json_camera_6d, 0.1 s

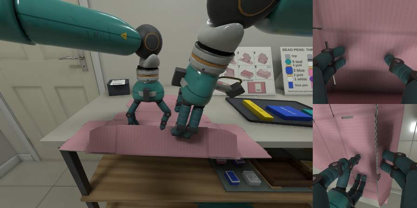R 58 38 288, -16 69 71, -11 70 -71, 59, tips 0 -39 146, 12 38 146, -12 35 146. L -24 67 362, -1 91 42, 100 3 -5, 70, tips 0 44 146, 12 -43 147, -12 -43 147. Base. Head 0 25. Camera 1052, 0 -91 -42
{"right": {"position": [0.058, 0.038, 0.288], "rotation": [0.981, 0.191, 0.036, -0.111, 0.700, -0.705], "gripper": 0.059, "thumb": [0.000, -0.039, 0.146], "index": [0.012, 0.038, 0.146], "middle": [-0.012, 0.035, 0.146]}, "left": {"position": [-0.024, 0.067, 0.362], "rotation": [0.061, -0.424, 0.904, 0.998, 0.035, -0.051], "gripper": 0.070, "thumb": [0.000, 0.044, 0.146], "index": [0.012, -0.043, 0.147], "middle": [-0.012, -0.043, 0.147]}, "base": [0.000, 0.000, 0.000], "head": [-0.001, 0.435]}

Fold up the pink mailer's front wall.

{"right": {"position": [0.059, 0.038, 0.306], "rotation": [0.981, 0.193, 0.036, -0.114, 0.705, -0.700], "gripper": 0.055, "thumb": [0.000, -0.039, 0.146], "index": [0.012, 0.035, 0.146], "middle": [-0.012, 0.030, 0.146]}, "left": {"position": [-0.025, 0.076, 0.365], "rotation": [0.063, -0.419, 0.906, 0.998, 0.022, -0.060], "gripper": 0.069, "thumb": [0.000, 0.043, 0.146], "index": [0.012, -0.042, 0.148], "middle": [-0.012, -0.042, 0.148]}, "base": [0.000, 0.000, 0.000], "head": [-0.002, 0.435]}
